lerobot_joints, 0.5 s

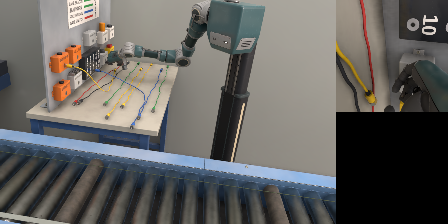R joints -14 31 35 91 -16 -63 -1, 285 -690 899, -45 -61 -65, 81 -59 -2, 13, tips 17 28 107, 18 67 108, 6 44 74, -10 41 65, -22 39 59. Torso joints 804. Base. Camera 1139 988 1486, -56 -71 -43, -81 58 9
{"j1.pos": -13.6, "j2.pos": 30.6, "j3.pos": 35.3, "j4.pos": 91.4, "j5.pos": -16.1, "j6.pos": -62.9, "j7.pos": -1.5, "grip.pos": 13, "thumb_x.pos": 17.1, "thumb_y.pos": 27.6, "thumb_z.pos": 106.6, "index_x.pos": 17.6, "index_y.pos": 66.5, "index_z.pos": 107.9, "middle_x.pos": 6.5, "middle_y.pos": 43.7, "middle_z.pos": 74.3, "ring_x.pos": -10.1, "ring_y.pos": 40.7, "ring_z.pos": 65.5, "little_x.pos": -21.6, "little_y.pos": 39.0, "little_z.pos": 59.5, "t1.pos": 803.9, "forward.pos": 0.0, "left.pos": 0.0, "turn_left.pos": 0.0}

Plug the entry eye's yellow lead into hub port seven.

{"j1.pos": -15.3, "j2.pos": 30.4, "j3.pos": 35.2, "j4.pos": 86.4, "j5.pos": -15.3, "j6.pos": -53.9, "j7.pos": -0.8, "grip.pos": 13, "thumb_x.pos": 16.9, "thumb_y.pos": 27.7, "thumb_z.pos": 106.6, "index_x.pos": 16.8, "index_y.pos": 66.8, "index_z.pos": 107.8, "middle_x.pos": 6.4, "middle_y.pos": 43.5, "middle_z.pos": 74.0, "ring_x.pos": -10.2, "ring_y.pos": 40.8, "ring_z.pos": 65.7, "little_x.pos": -21.3, "little_y.pos": 39.0, "little_z.pos": 59.5, "t1.pos": 803.9, "forward.pos": -0.1, "left.pos": 0.0, "turn_left.pos": 0.0}
